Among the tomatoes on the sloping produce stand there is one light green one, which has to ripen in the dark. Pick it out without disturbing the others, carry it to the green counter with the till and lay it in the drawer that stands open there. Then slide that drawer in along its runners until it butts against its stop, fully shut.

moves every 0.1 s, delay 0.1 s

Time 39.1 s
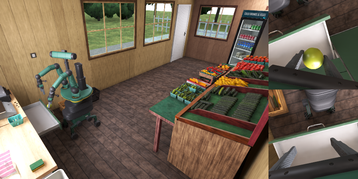C530 R148810765500600500569500428110e195722824 L201825696468593484518489402061e267721758

R500499501 L501500501
hold
hold
R502505501 L497506500500497500500
R503513502499500501500 L492515499501494501500
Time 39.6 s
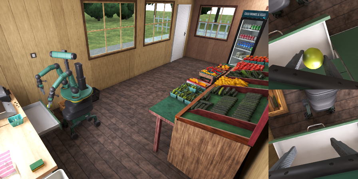C530 R148810765500600500569500428110e195722824 L201826696468593483519489402061e267721758

R505522502498500502500 L487526498501490501500
R507529503497500503500 L483534496501486501500
R509534504496499503500 L479539496501484502500
R510538504496499504500 L477542496502483502500
R510539503496500504500 L478543497502482502500
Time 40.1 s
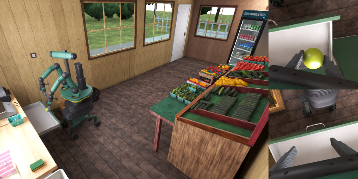C530 R151826766496600496570500428110e195722825 L192843694471593479541492409061e260725744

R510539503496500504500 L480542497501482501500
R510539504496499503500 L482541497501483501500
R510540505496499503500 L484540496501483502500
R509540504496500504500 L487542497501486502500
R508539503496500505500 L490543498500491501500
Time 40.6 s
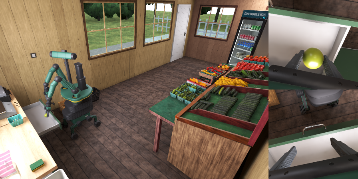C530 R156848767489599489570500429110e194723820 L182867692476594475567497426061e235736737

R508539502496500505500 L492546498
R508540502495499504500 L494547498
R506540502 L497546499
R505540502 L499543500
R505540503 L500536500
